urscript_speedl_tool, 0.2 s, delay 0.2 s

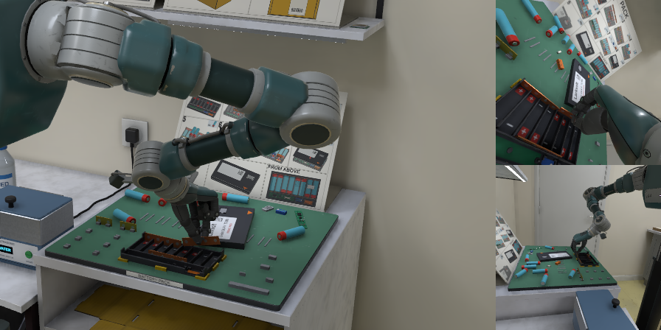R -71 628 1286, 28 96 -4, 38 -8 92, 0, tips 15 42 124, 23 53 125, 7 53 125, -10 43 56, -22 42 51. Base. Camera 677, 2 34 94, 100 -4 0

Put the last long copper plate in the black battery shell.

speedl(in_tool([-0.007, -0.003, 0.022, -0.02, 0.44, -0.03]), a=5)
rq_move(255)
set_thumb([0.000, 0.000, 0.000])
set_index([0.000, 0.000, 0.000])
set_middle([0.000, 0.000, 0.000])
set_ring([0.000, 0.000, 0.000])
set_little([0.000, 0.000, 0.000])
set_base([0.000, 0.000, 0.00])
